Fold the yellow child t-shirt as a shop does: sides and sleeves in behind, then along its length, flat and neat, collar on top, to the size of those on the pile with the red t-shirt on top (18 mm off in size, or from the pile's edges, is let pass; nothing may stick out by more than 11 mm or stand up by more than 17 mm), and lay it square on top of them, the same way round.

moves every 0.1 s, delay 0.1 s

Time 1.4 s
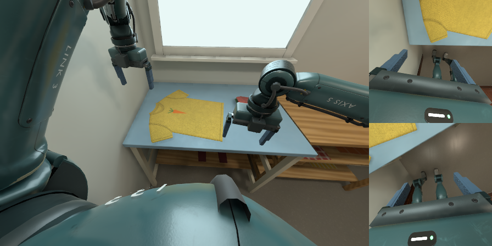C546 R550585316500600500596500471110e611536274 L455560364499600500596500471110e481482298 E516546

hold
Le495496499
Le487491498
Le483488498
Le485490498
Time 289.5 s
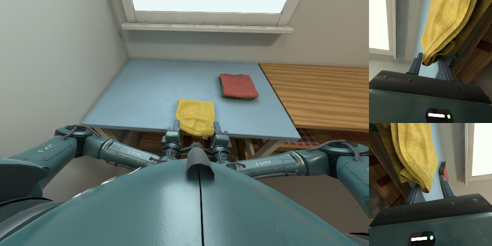C551 R533608333508526596507403525044e601575282 L493608337511526596503596474040e414580302 E505552

R501501504 L500501504
R500501504 L500501504
hold
hold
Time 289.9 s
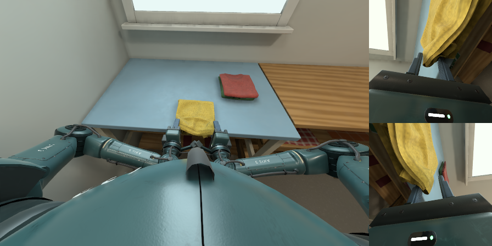C551 R534609335508526596507403525040e601574282 L493609339511526596503596474040e414580302 E505552

R500500500
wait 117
R500502500500500501493 L500503500500500501490
R500504500500500501486 L500505500500500501490
R500505500 L500505499500500501490
R500504499500500500491 L500504499500500500490
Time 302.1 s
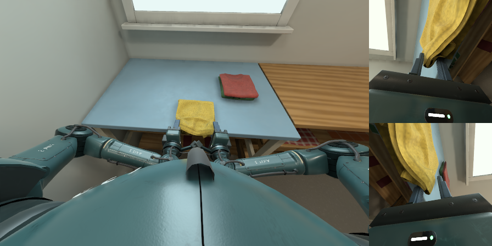C551 R534610335508526596508404525029e601575282 L493610339511526596502596474030e414580302 E505552

R500504499 L500504499
R500504499500500500490 L500504499500500500490e502499502
R499504499500500500490 L500504499500500500490
R499504499500500500494 L500504499500500500494
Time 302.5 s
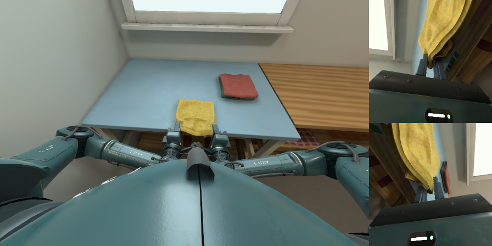C551 R534611334508526596508404525012e601575281 L493611338511526596502596474012e415581302 E505552

R500503499500500500495 L500503499500500500495
R500503499500500500495 L500503499
hold
R499502500 L500502500
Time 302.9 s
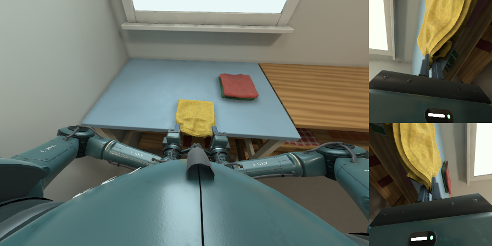C551 R533612334508526596508404525007e600576281 L493612338511526596502597474008e415581302 E505552

hold
R500500500
hold
hold
R500500500
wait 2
R500499498499500500500 L500500498499500500500
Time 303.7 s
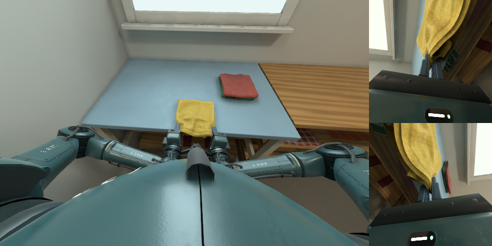C551 R533613334508526596508404525007e600576281 L493613338511526596502597474008e415581301 E505552

R500498496498500500500 L499499496498500500500
R500497494497500500500 L498497494497500500500
R500497494497499500500 L498496493497500501500
R500497494497499500500 L499497494497500501500
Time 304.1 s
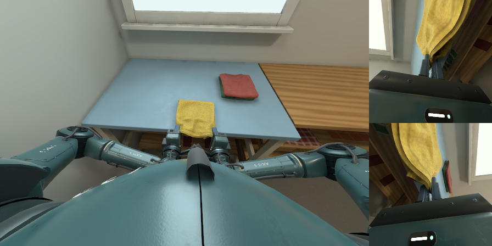C551 R533612332508529595508404528007e601576281 L492612336511529595502596471008e415581301 E505552

R500497495 L500498495498500500500
R500498497499500500500
L500499499
hold
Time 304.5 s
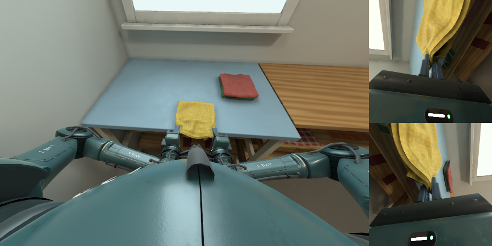C551 R533611330507531595508405530007e602576280 L492611334511531594502595469008e414581301 E505552

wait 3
R500499501500500499505
R500498501500501499511
R500497501
R501497501500500500506
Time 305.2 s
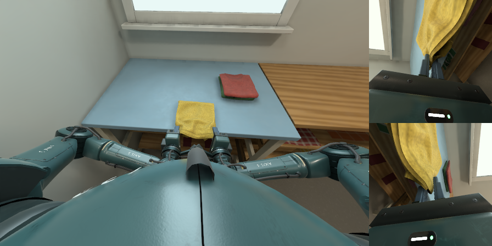C551 R533611331508531595507405530015e601575281 L492611334511531595502595469008e414581301 E505552

R501496501
R501497501
R500498501
hold
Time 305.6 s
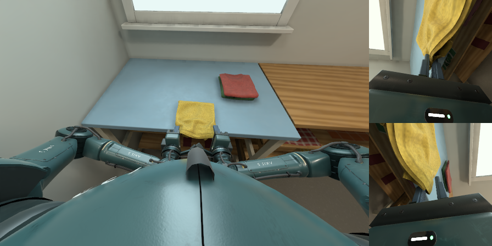C551 R533609331508531595507405530024e602575281 L492611334511531595502595469008e414581301 E505552

R500499499
R499500497
R499500495
R499500495
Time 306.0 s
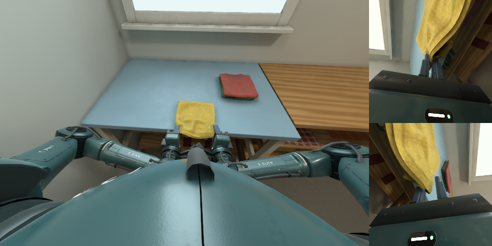C551 R534609331508531595507405530024e602575281 L492611334511531595502595469008e414581301 E505552

R500499495
R500500495e499499502
R500500496
hold
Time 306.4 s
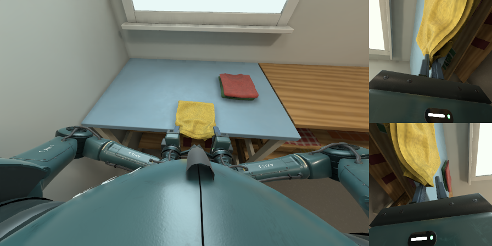C551 R533609329508531595507405530024e602575281 L492611334511531595502595469008e414581301 E505552

R500500499
hold
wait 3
R499500500500500500503
R498500501500500501500
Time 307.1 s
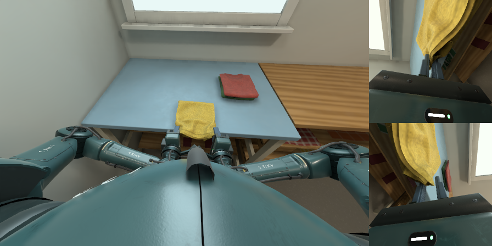C551 R533609328508531595507405530024e601575281 L492611334511531595502595469008e414581301 E505552

R496500501
R495500501
R496500501
R497500501
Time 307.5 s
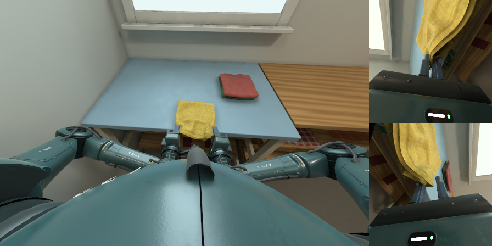C551 R532609328508531595508405530027e600576281 L492611334511531595502595469008e414581301 E505552

R498499501
hold
hold
hold
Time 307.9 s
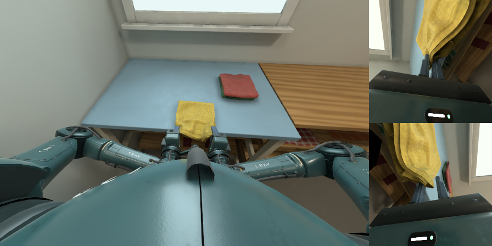C551 R531609329508531595508405530027e600576282 L492611334511531595502595469008e414581301 E505552

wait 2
R500501500501500500500
R500502500503500499503 L500501500502500500500
R501503499504500499500 L500502500503500500500
R501504499505501500500 L500503499504500500500
R502504500507501500500 L500503499505500500500
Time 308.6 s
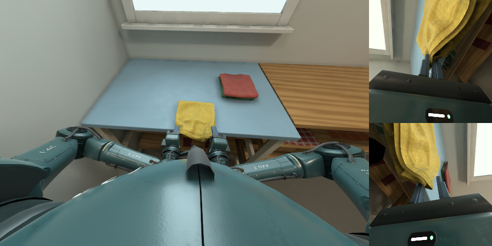C551 R531609329508528596507404528030e599577282 L492611334511529595502595470008e414581301 E505552

R501505501508501499500 L500504500505499499500
R502506500507500499500 L500504500505499499500
R501505500507500499503 L500504500505500500500
R501504500507500500500 L500503499505500500500
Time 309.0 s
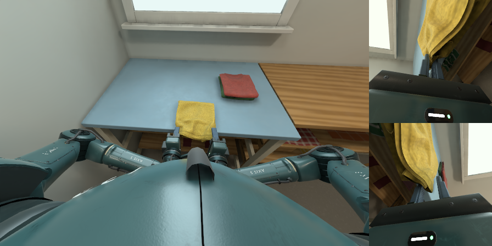C551 R531611329509519598507402518030e598579281 L492613334510523597503597477008e416583300 E505552

R501504500506500500504 L500503499505500500500
R501504499505500500500 L500503499504500500500
R501503500504501499500 L500502500
L500501500501500500500
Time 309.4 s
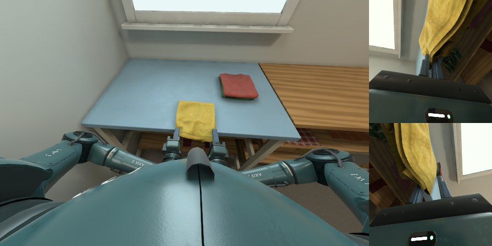C551 R532613328509509599506401508034e597581280 L492614334510515598503599484008e416585299 E505552

R500500500
hold
hold
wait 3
R500501501498499500495
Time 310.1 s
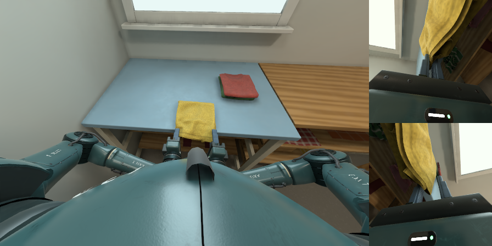C551 R532613328510507599506400507034e596582279 L492614334510514598503599485008e417585299 E505552

R500502502496499501489
hold
R500502500499500500490
R500502500500500500490
